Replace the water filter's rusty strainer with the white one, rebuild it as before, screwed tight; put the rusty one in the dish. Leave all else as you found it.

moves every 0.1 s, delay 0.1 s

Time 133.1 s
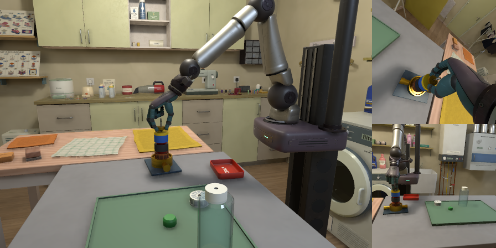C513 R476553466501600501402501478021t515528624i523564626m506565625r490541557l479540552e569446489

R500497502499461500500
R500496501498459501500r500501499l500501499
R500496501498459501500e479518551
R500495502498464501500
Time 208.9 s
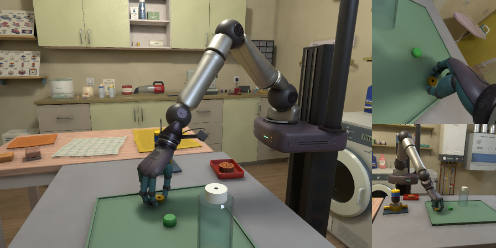C513 R480587398500600500442500419031t516523624i523569625m506570625r490540566l479539559e537472468

Rt500504500i500495500m500495500
Rt500505500i500495500m500495500
Rt501500500i500495500m500499500
Rt500505499i500498499m500498499
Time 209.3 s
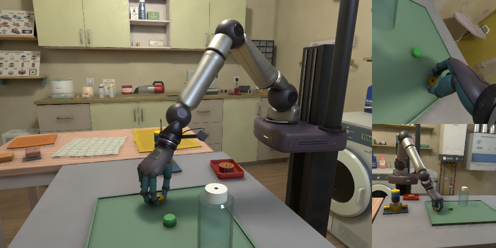C513 R480587398500600500442500419024t515525625i524564626m506565626r490540566l479539559e537472468

Rt501513497i499495498m500495498r500501498l500501498
Rt502520494i499493497m500492497r500500497l500500497
R501496501t501515496i499494498m500494498
R501490501t501515496i499493498m499492497r500500497l501500497
R500482503500499500500i499492498r500500497
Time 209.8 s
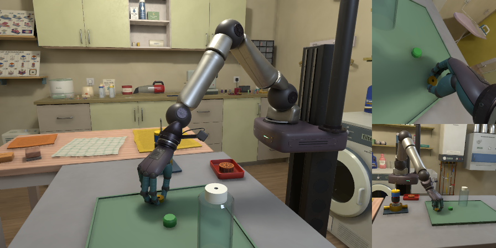C513 R480587398500600500442500419022t515528624i524564625m507565625r490540563l479539557e537472468

R500473506500497500500l501501498
R500464512500495500500t501515496r500500497l500500498
R500455519500493500500l500500498e515478523
R500450527500491500500t501517496i498492498m500491497r500501497l500500498e516476530
